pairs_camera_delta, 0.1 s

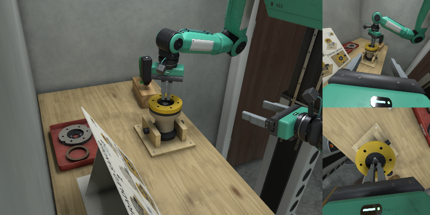R 17 -42 1081, -5 85 52, -99 -10 6, 8. L 264 8 810, -63 -28 73, 78 -30 55, 85. Base. Camera 710, 4 -85 -52

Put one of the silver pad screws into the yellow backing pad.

R: position x=+0 y=+0 z=+3 grip=-8 | L: position x=+0 y=+0 z=+0 rotation rx=-0.1 ry=+0.0 rz=+0.0 | base forward=+0 left=+0 turn_left=+0.0
